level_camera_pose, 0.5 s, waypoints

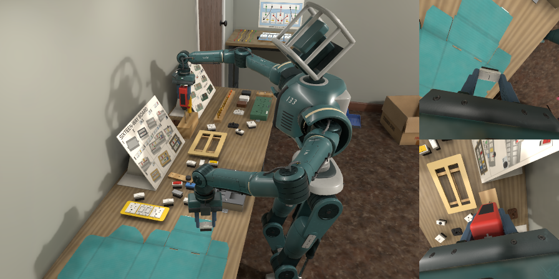R -149 815 1737, -4 99 -12, -97 -1 25, 42. L -28 907 905, 0 100 0, 100 0 5, 44. Base. Camera 1047, -1 53 85, 100 2 0
R463704684496599488403499525042 L493727476500600500600500505044 B500500500

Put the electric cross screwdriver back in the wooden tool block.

R463709684496599488403499525027 L493727476500600500600500505030
